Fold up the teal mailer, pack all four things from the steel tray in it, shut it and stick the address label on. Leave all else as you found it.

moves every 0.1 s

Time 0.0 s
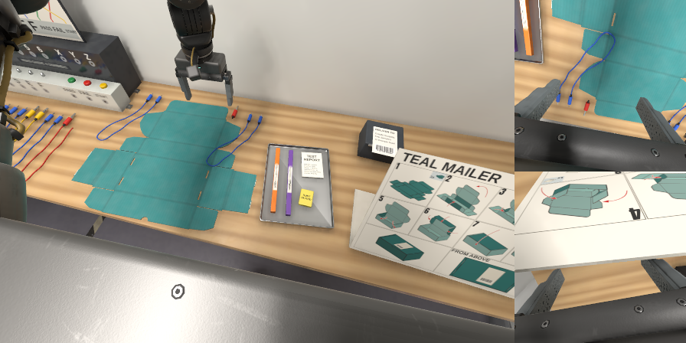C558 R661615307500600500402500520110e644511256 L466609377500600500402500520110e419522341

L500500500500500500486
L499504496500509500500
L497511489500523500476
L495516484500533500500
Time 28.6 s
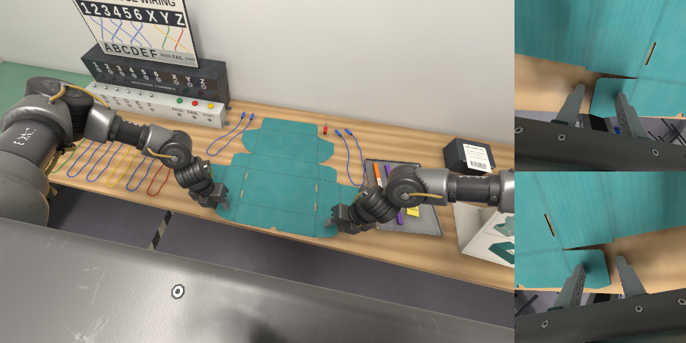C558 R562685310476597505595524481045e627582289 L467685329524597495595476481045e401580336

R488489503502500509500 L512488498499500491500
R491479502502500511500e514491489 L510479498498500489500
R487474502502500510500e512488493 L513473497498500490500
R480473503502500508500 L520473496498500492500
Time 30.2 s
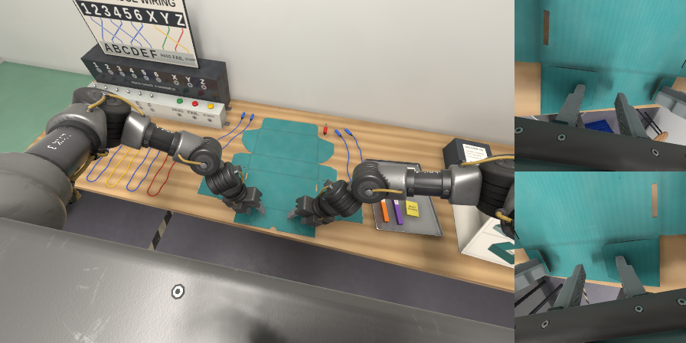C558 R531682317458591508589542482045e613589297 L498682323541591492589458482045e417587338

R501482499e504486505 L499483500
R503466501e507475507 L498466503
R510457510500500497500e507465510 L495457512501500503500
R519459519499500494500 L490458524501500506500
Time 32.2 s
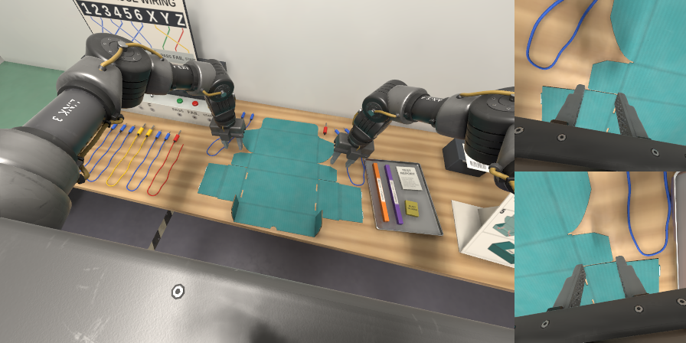C558 R573669364489599502597511480045e599567313 L477669383510599498598490480045e435566346

hold
hold
R499500499 L500500499
hold
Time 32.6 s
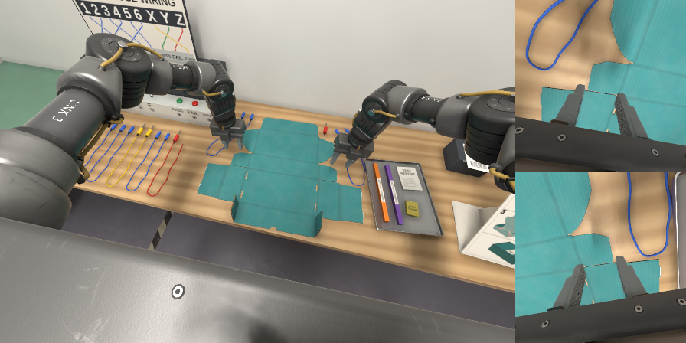C558 R573669363489599502597511480045e598567312 L477669382510599498598490480045e434566346

hold
L500500501
hold
R500507500 L500507500
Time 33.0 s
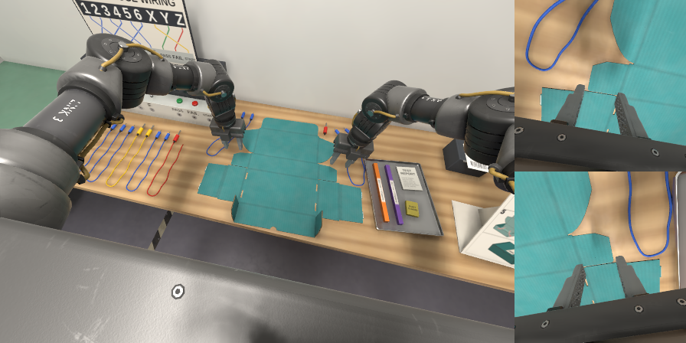C558 R573669363489599502597511480045e598567312 L477669382510599498598490480045e435566346

R499519500 L501519499
R499529499 L501530499
R499533500 L502532500
R500529500 L502529500
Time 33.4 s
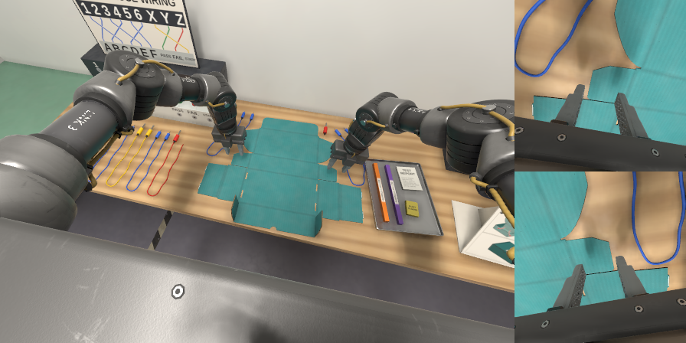C558 R573679363489599502597511480045e594575312 L478679382510599498598490480045e439574344

R499522500 L501522500
R498514500 L501514499
R496509500 L503508499
R495504501 L506504499
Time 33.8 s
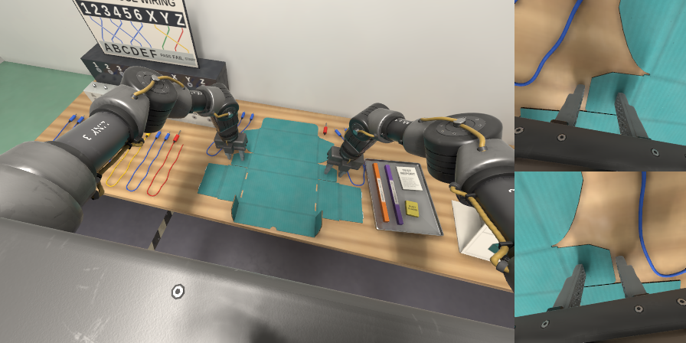C558 R572686363489599502597511480045e589581312 L479686382510599498598490480045e443579342

R494501501 L507501499
R494501501 L507501499
R494501501 L505501499
R495500501 L505500499
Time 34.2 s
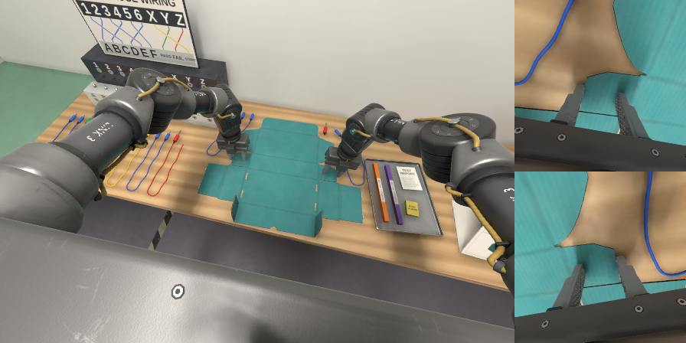C558 R570686364490600502598510480046e587581312 L480687382509600498598491481046e445580342

R495498501 L505498499
R494494501 L505494499
R494489501 L506489499
R492485501 L508484498
